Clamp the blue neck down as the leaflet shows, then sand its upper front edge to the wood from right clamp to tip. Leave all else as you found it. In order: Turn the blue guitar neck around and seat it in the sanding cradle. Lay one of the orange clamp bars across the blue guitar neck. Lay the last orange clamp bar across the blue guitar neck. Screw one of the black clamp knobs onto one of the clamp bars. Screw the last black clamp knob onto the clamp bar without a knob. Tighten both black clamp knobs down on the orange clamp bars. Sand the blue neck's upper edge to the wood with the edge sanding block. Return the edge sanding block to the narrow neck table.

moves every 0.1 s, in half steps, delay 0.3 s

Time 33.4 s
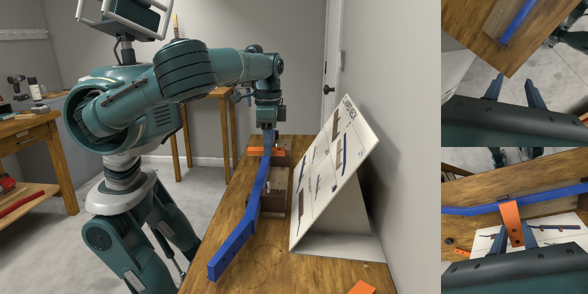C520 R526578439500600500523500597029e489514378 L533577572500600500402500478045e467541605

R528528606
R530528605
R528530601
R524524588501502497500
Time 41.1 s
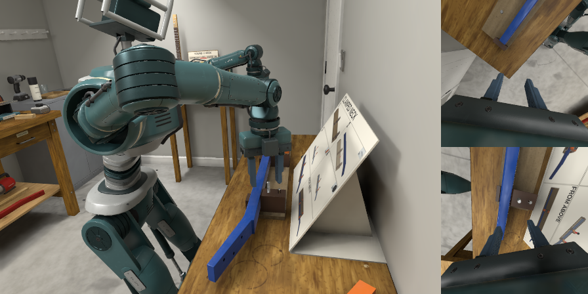C520 R520587411501600500599499515053e470516357 L533577572500600500402500478045e466541605

R499508402498540501500e447526471
R515512403498540501500e466534478
R528518406500540500500e483526488
R544522414498540501500e509512500
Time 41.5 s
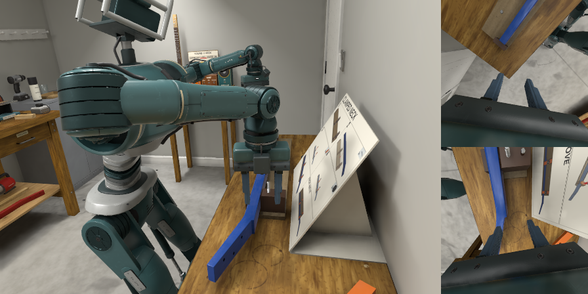C520 R516588390500600501599500486053e455520347 L533577572500600500402500478045e466541605

R558526423498540501500e528504509
R567528430498540501500
R572530432499540498500
R574530436499540498500
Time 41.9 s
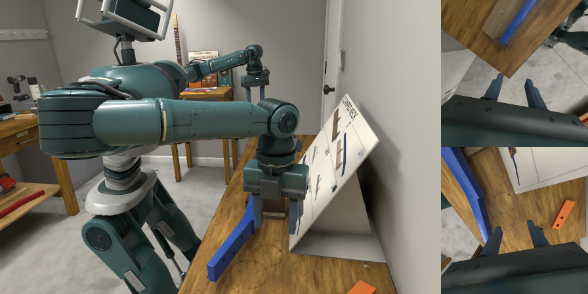C520 R521591371500600501591500458053e451525345 L533577572500600500402500478045e467541605

R573528438497538499500
R563524450497532499500
R546518461499524498500
R526510480499514498500
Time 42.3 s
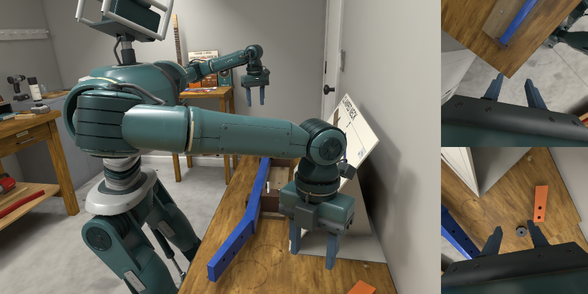C520 R535597356499600501574501433053e462527349 L533577572500600500402500478045e467541605

hold
R503500501
hold
hold
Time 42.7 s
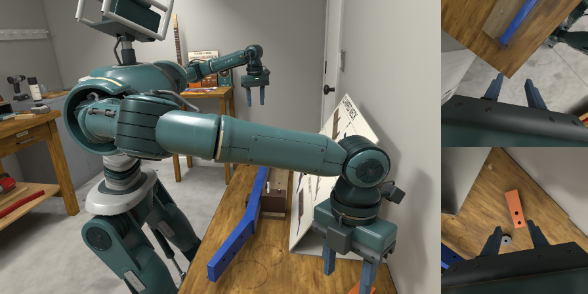C520 R545601348499600500561501421053e472531354 L533577572500600500402500478045e467541605

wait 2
R512516501500496500500
R519534503500492500500
R520550504
R512552501500496500500
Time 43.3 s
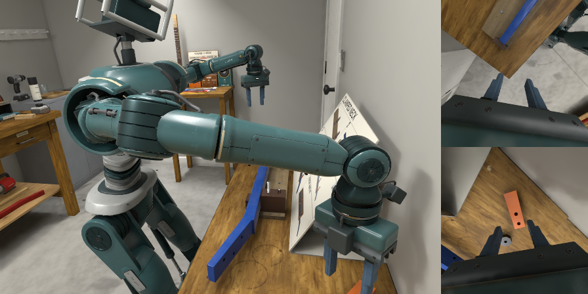C520 R545601348500600500561500421053e472531354 L533577572500600500402500478045e467541605

R504546500
R502534499
R501518502
hold
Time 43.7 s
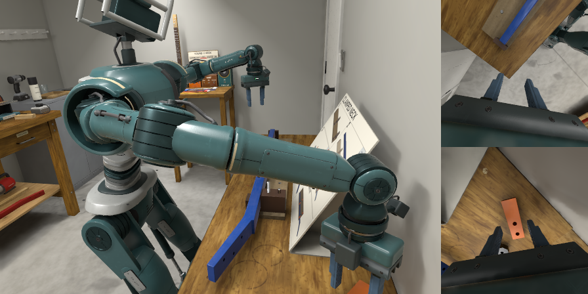C520 R548610348499600500564501423053e476536356 L533577572500600500402500478045e467541605

R500500500
R499498498500500500460
R499500498500500500460
R500500500500500500460
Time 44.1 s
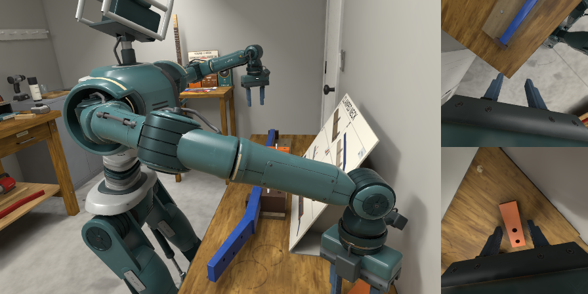C520 R548615349499600500564500423053e477538357 L533577572500600500402500478045e467541605

R500500500500500500460
hold
hold
hold
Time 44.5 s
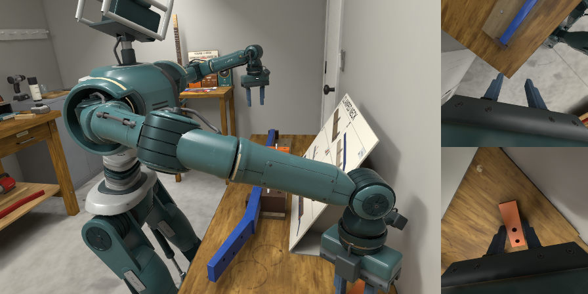C520 R548615348500600500564500423030e477538357 L533577572500600500402500478045e467541605

hold
R500470500
R497442503500498500500
R479430521500482500500
R456438540500462500500
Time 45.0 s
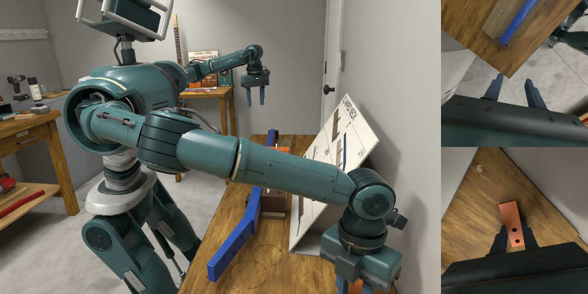C520 R548614348499600500564501423029e477538357 L533577572500600500402500478045e467541605

R439454554500442500500e440464466
R430470563503432501500e439474468
R426480569503426501500
R426480569501426502500
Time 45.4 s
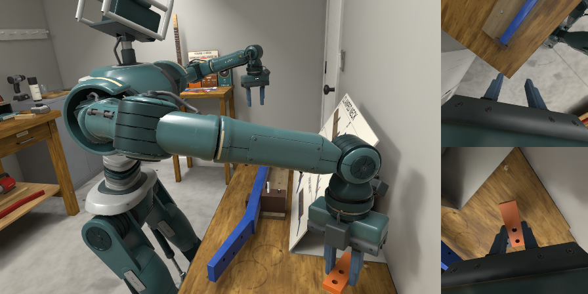C520 R543601354500600499577499436029e471531353 L533577572500600500402500478045e467541605

R426480569501426502500
R428480568501426502500
R426480569501424502500
R428480570501424502500
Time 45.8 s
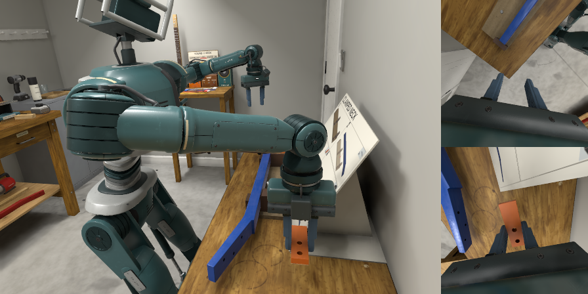C520 R527596367500600499599499483029e458527347 L533577572500600500402500478045e467541605

R441482577501426502500e486488498
R458484587501426502500
R487488594501426502500
R515492596501426502500
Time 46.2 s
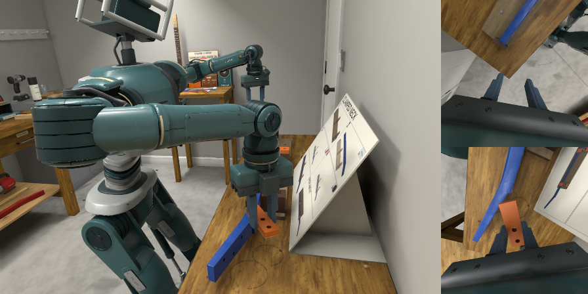C520 R513592382501600499593500536029e449528343 L533577572500600500402500478045e467541605

R538498593503426501500
R548500586503428501500
R545500570502440499500e570486547
R535500552502454499500
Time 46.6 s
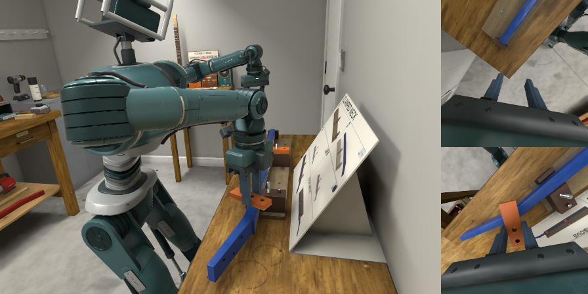C520 R512590401500600499562501579029e457523347 L533577572500600500402500478045e467541605

R520498528500474500500
R507500510
hold
hold
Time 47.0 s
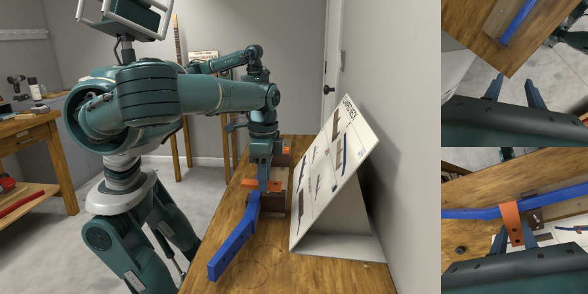C520 R520590415499600500525500597029e474520358 L533577572500600500402500478045e467541605

hold
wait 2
R504500509
R507500521
R510502533
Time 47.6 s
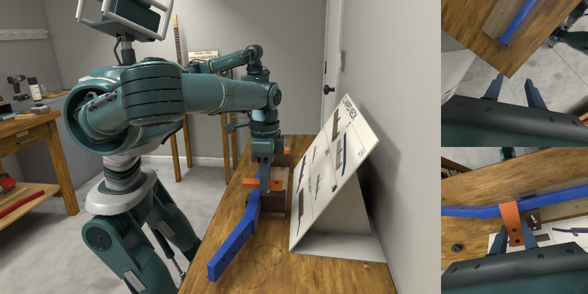C520 R520590415500600500525500597029e474520358 L533577572500600500402500478045e467541605

R512502536
R513502538
R512502536502500499500
R507506525
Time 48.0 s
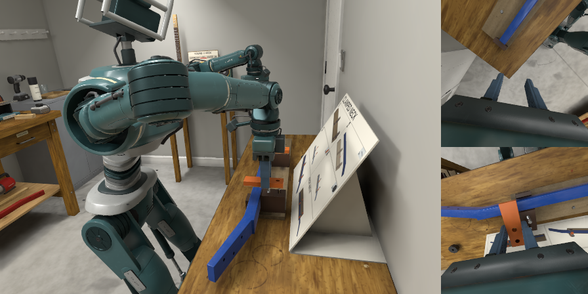C520 R521590419499600500525501597029e477520361 L533577572500600500402500478045e467541605

R502508510
hold
hold
hold
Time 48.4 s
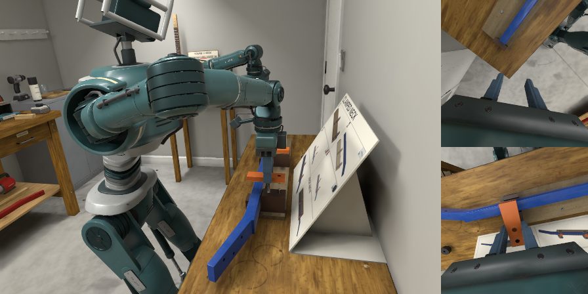C520 R524591426500600500525500597029e482520365 L533577572500600500402500478045e467541605

hold
R500502500
R500506500
R500510500
R500510500
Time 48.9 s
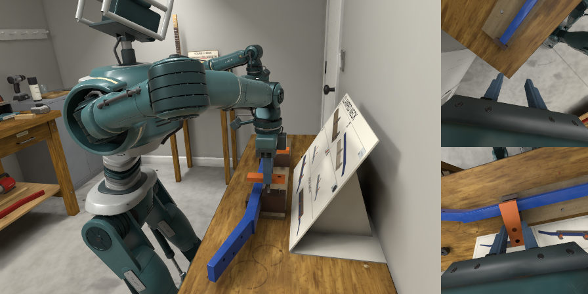C520 R524591426500600500525500597029e482520365 L533577572500600500402500478045e467541605

R500510500
R500512500
R500512500
R500512500
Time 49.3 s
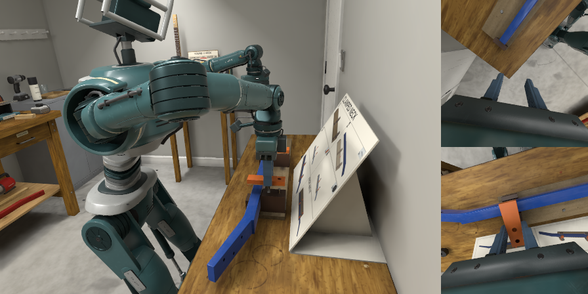C520 R524593426500600500525500597029e482521365 L533577572500600500402500478045e467541605

R500510500
R500510500
R500510500
R500512500
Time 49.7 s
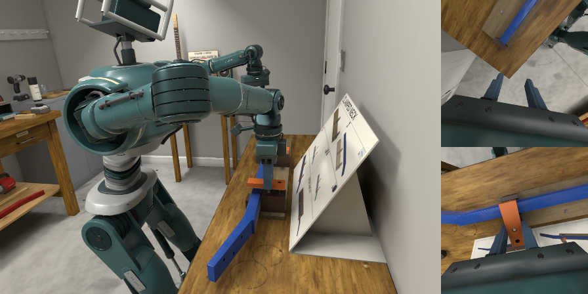C520 R524596426500600500525500597029e483522365 L533577572500600500402500478045e467541605

R500512500
R500512500
R500510500
R500510500
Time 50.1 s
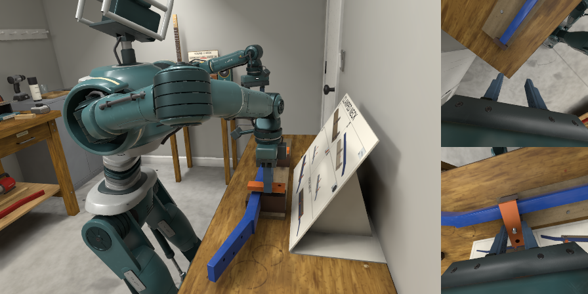C520 R524598426500600500525500597029e483523366 L533577572500600500402500478045e467541605

R500510500
R500514500e505500506
R500500500500500500500
hold
